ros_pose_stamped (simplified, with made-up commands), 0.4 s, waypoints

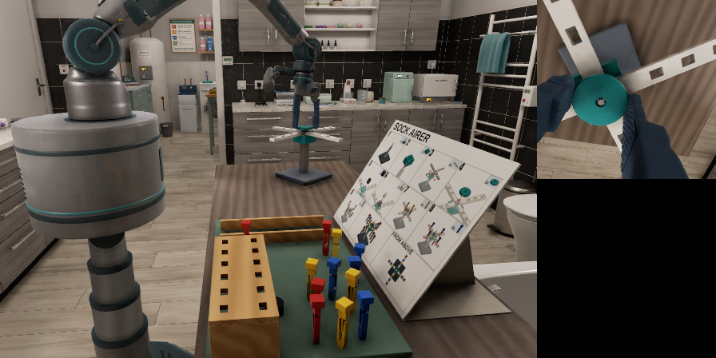R 654 33 194, -11 2 -99, -92 38 11, 54. Base. Camera -20 -1060 413, 43 85 -31, 89 -46 -1
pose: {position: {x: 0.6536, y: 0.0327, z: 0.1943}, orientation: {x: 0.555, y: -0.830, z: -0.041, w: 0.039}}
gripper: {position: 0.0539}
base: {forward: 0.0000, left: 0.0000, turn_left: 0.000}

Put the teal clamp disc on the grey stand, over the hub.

pose: {position: {x: 0.6527, y: 0.0318, z: 0.1835}, orientation: {x: 0.555, y: -0.830, z: -0.041, w: 0.038}}
gripper: {position: 0.0441}
